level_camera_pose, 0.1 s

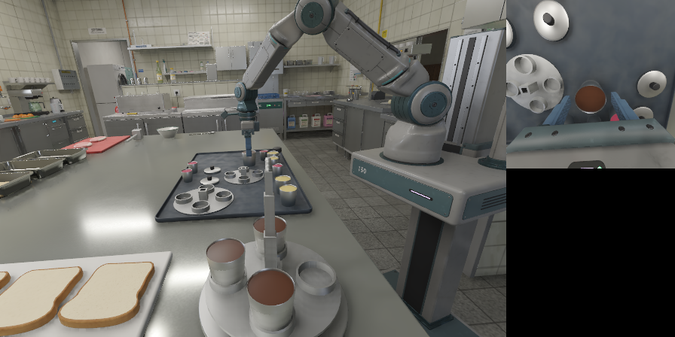R -29 255 941, -1 100 0, -3 0 100, 75. Camera 1170, -2 33 94, 100 5 0
R493564485499600500497500600075

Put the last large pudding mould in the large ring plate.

R493566485499600500497500600075
